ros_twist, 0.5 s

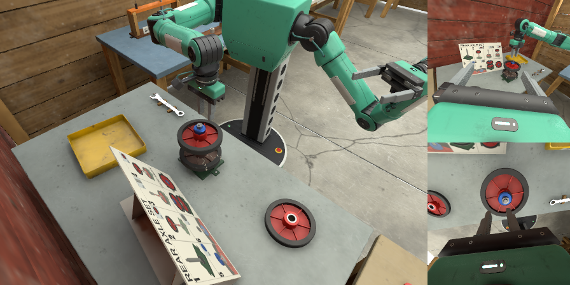R 635 123 255, 0 0 -100, -14 -99 0, 34. L 428 506 401, 71 -69 -15, -70 -71 -8, 110. Base. Camera 1113 488 764, -56 -39 -73, -59 81 2

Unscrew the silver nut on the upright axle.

right_twist: {linear: {x: 0.011, y: -0.039, z: -0.094}, angular: {x: 0.00, y: 0.00, z: 0.00}}
right_gripper: {position: 0.034}
left_twist: {linear: {x: 0.000, y: -0.001, z: 0.000}, angular: {x: 0.00, y: 0.00, z: 0.00}}
left_gripper: {position: 0.110}
cmd_vel: {linear: {x: 0.000, y: 0.000}, angular: {z: 0.000}}
